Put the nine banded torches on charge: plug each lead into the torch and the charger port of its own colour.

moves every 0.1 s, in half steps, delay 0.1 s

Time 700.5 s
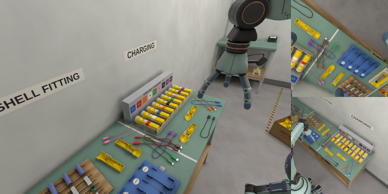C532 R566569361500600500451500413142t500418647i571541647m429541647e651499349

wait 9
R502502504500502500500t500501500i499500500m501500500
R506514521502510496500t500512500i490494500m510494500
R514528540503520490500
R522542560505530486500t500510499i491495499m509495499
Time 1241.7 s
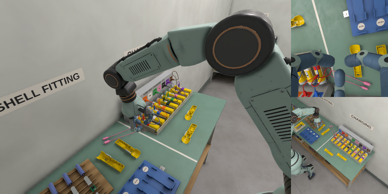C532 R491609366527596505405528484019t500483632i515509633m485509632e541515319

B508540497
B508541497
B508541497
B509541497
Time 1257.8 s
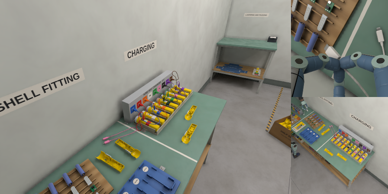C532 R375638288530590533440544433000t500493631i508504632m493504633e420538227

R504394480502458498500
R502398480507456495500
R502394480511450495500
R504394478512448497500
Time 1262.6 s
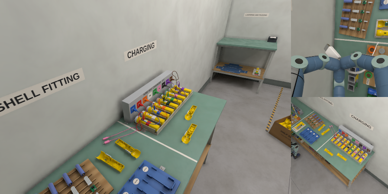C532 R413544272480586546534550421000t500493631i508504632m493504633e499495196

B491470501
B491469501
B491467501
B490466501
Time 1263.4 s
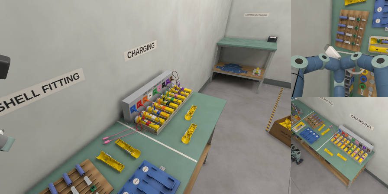C532 R436544290480586546535550421000t500493631i508504632m493504633e522495215

B489461501
B489461501
B488460502
B488460502
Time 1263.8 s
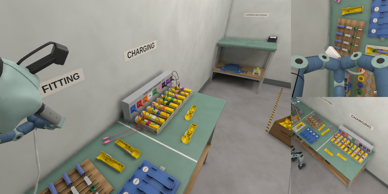C532 R450544301480586546535550421000t500493631i508504632m493504633e536495226

B489461501
B489461501
B489462501
B489461502
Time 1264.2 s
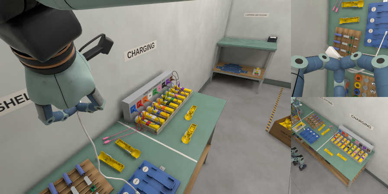C532 R464544312480586546535550421000t500493631i508504632m493504633e551495238

B489462502
B489463501
B489463501
B489464501
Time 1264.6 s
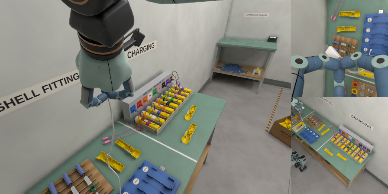C532 R479544324479586546536550421000t500493631i508504632m493504633e567495252

B490465501
B491467501
B491468501
B491469501
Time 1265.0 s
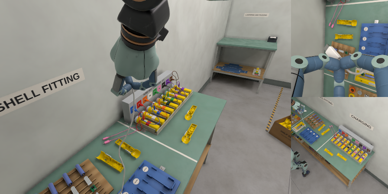C532 R489544333479586546536550421000t500493631i508504632m493504633e577495259

B492471501
B492473502
B492475501
B493476501
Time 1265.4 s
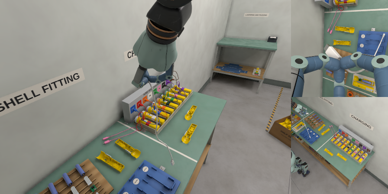C532 R500544341479586546536550421000t500493631i508504632m493504633e587495268

B494478501
B494480501
B495483500
B496485500
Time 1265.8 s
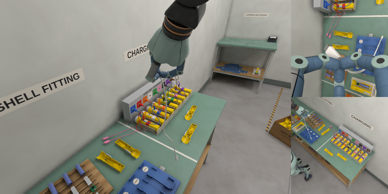C532 R508544348479586546536550422000t500493631i508504632m493504633e596495276

B496487501
B497490501
B498492500
B498494500
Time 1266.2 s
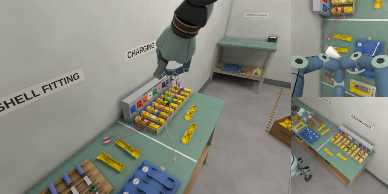C532 R512544352479586546537550422000t500493631i508504632m493504633e600495279

hold
B500499500
B500498500
B500496500
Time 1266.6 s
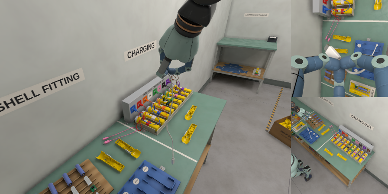C532 R513544352479586546537550422000t500493631i508504632m493504633e601495280

B499494501
B499492501
B499489501
B498487501
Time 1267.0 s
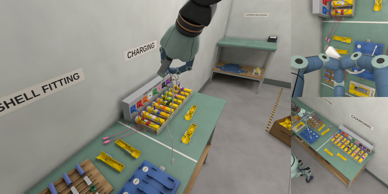C532 R514544354479586546537550422000t500493631i508504632m493504633e602495281

B498485501
B498482501
B498480502
B498479502
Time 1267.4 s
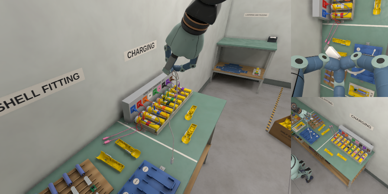C532 R518544359479586546537550422000t500493631i508504632m493504633e607495287

B498477502
B497475502
B497473503
B497472503
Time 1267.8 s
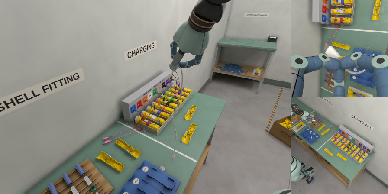C532 R525544367478586545538550422000t500493631i508504632m493504633e615495297

B497470503
B496468502
B496467503
B496466503
